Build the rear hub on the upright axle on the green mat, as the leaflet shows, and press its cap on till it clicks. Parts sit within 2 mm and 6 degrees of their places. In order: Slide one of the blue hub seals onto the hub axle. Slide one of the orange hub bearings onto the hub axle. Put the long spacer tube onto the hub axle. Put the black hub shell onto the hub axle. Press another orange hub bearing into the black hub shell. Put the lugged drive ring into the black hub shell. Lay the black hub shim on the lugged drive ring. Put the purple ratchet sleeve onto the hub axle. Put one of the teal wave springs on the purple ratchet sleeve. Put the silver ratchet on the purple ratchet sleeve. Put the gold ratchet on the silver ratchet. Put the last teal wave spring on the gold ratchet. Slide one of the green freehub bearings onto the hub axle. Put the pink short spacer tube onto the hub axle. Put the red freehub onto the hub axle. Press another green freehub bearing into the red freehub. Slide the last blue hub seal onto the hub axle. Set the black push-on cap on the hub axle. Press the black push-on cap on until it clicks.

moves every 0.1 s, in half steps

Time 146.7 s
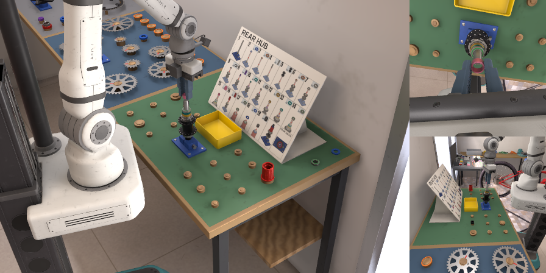C537 R478702572499600500574501433018e432581521

R500504500
R500514500
R498528500
R498540500
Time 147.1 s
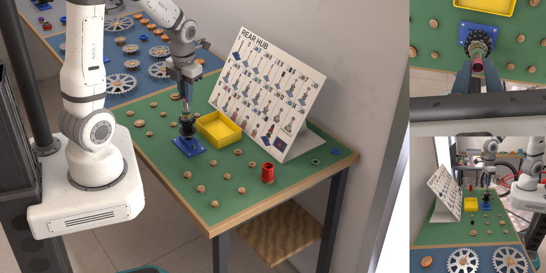C537 R477706572500600500574500433019e433581523

R500544500
R500538502
R500526500
hold
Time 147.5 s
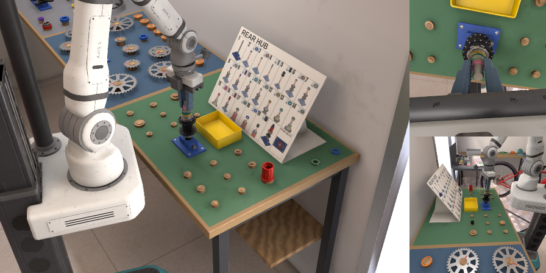C537 R477713572500600500574500433019e438583527

R500502500
hold
hold
R500500500500500498514
hold
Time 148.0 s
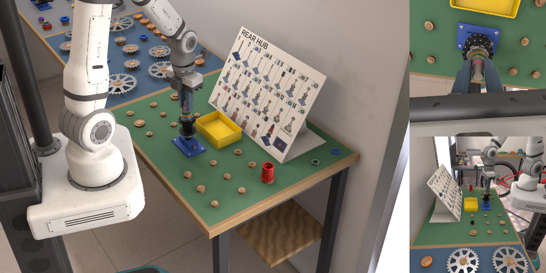C537 R477713572500600500574500432020e438583528

hold
hold
hold
hold
R500494500500500500516
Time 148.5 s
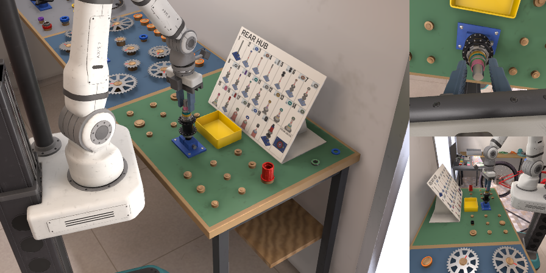C537 R477713572500600500574500432033e438583528

R500480502
R508474508
R521478517
R542492512
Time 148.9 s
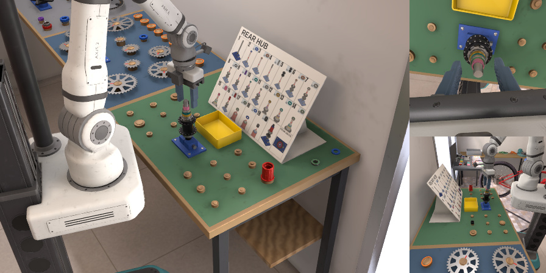C537 R479709574500600500574500433049e437582526

R565506494
R577518468
R582524450
R582526440500500500500
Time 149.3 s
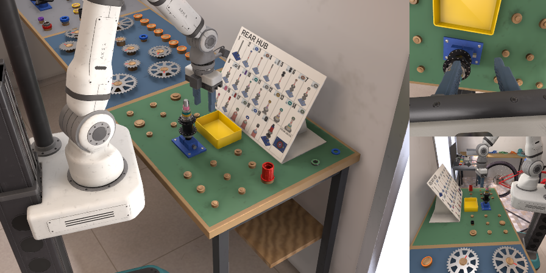C537 R494712569500600500574500433049e445585528

R582526434
R580526432
R578526431
R575526430
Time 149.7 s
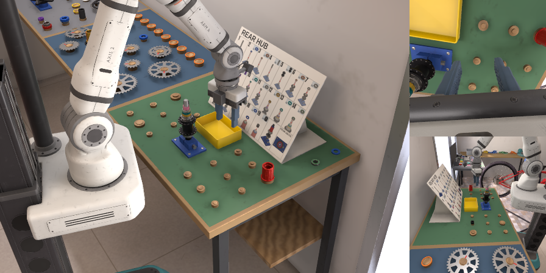C537 R511717555500600500574501433049e457588526

R577528429
R577530429
R575530430
R572532432
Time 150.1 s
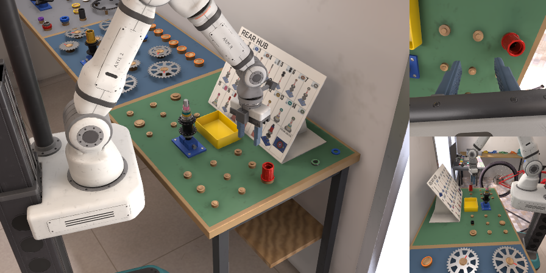C537 R525723542500600500574501433049e469594522

R567534438
R554534451
R534528471
R515520486
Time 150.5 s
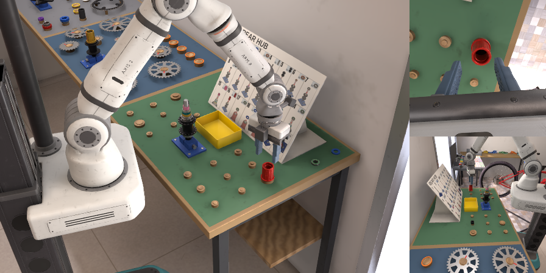C537 R537730531500600500574500433049e479600518

hold
hold
hold
R498508500
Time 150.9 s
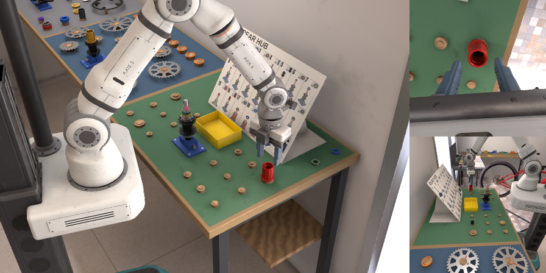C537 R538732530500600500574500433049e480601518

R500518500
R500528500
R500532502
R500530500
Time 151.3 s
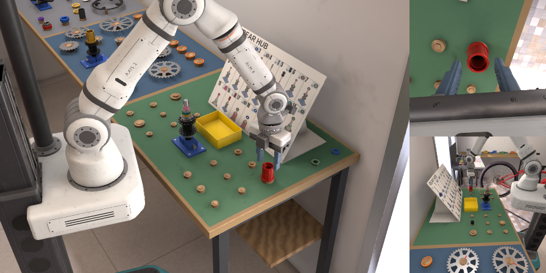C537 R538737530500600500574500433049e483603519

R500524500
hold
hold
R500500500
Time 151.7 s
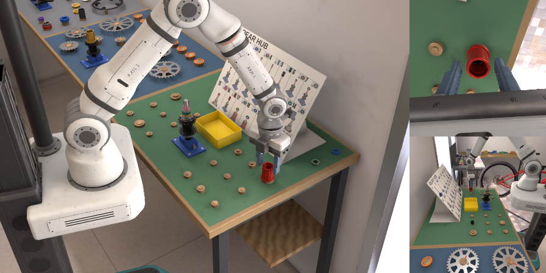C537 R538740530500600500574500433049e485605519

R500500500500500500478
hold
hold
hold
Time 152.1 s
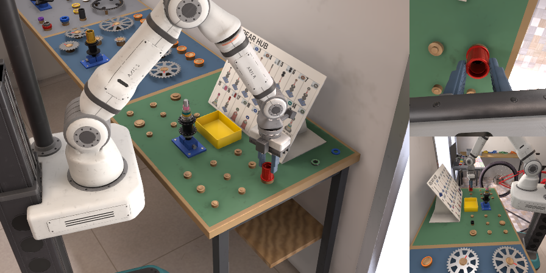C537 R538740530500600500574500433033e485605519

hold
hold
R500492500
R498478500
R486460510
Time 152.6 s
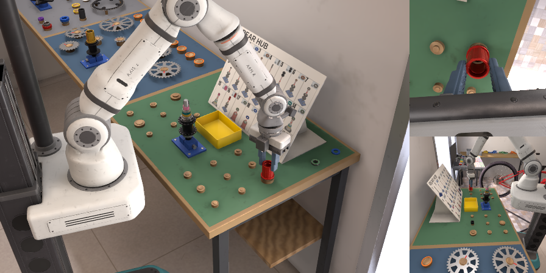C537 R538737530500600500574500432033e484604519

R463444524
R442436539
R426436551
R419440555
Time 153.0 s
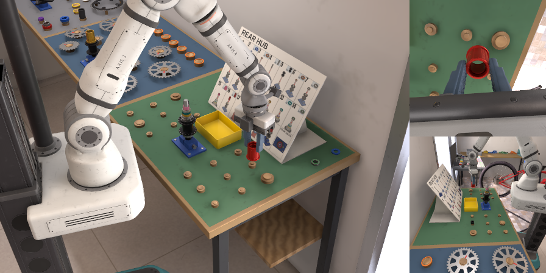C537 R528726537501600500574499432033e471595521

R417440556
R417440556
R418438558
R418440558
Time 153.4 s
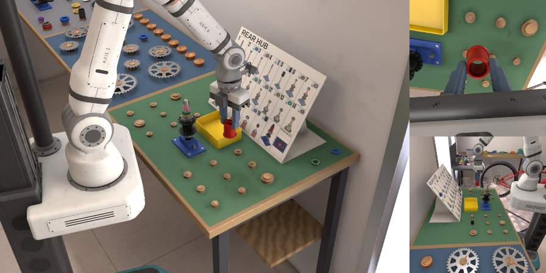C537 R509712550501600500574499433033e453586522

R418440558
R420438557
R420438557
R420440557
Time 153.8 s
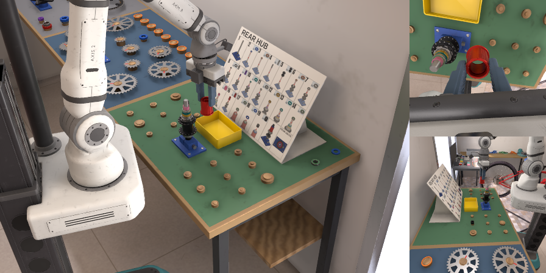C537 R494701561501600500574499432033e436581520

R420444557
R428462551
R446490538
R468520522
